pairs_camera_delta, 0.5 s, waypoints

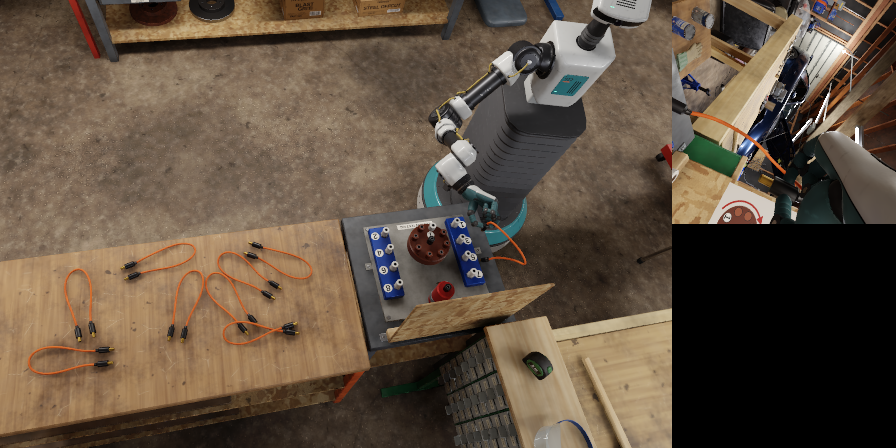R 462 17 1541, 0 97 -25, 100 1 4, 2, tips 17 36 106, 18 60 107, 6 45 63, -10 43 56, -22 42 51. Base. Camera 2387, 10 -45 -89

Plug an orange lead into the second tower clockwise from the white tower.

position x=-36 y=+26 z=+38 rotation rx=-1.2 ry=-2.2 rz=-0.2 grip=-2 thumb thumb_x=+3 thumb_y=+25 thumb_z=-15 index index_x=+9 index_y=-32 index_z=-32 middle middle_x=+0 middle_y=+0 middle_z=+0 ring ring_x=+0 ring_y=+0 ring_z=+0 little little_x=+1 little_y=-1 little_z=+0
